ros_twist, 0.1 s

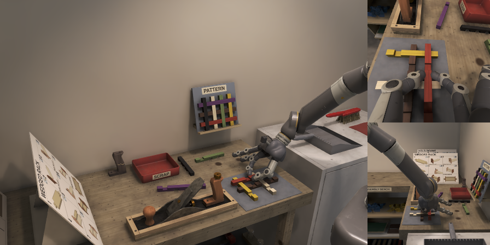R 581 -176 32, 29 60 -74, 92 -39 4, 11, tips 0 -20 175, 30 123 159, 0 15 177, -30 126 155. Base. Camera -20 894 793, 62 -67 -41, -73 -68 1

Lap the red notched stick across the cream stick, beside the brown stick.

twist: {linear: {x: 0.000, y: 0.000, z: 0.000}, angular: {x: 0.00, y: 0.00, z: 0.00}}
gripper: {position: 0.000}
thumb: {thumb_x: 0.000, thumb_y: 0.000, thumb_z: 0.000}
index: {index_x: 0.000, index_y: 0.000, index_z: 0.000}
middle: {middle_x: 0.000, middle_y: 0.000, middle_z: 0.000}
ring: {ring_x: 0.000, ring_y: 0.000, ring_z: 0.000}
cmd_vel: {linear: {x: 0.000, y: 0.000}, angular: {z: 0.00}}
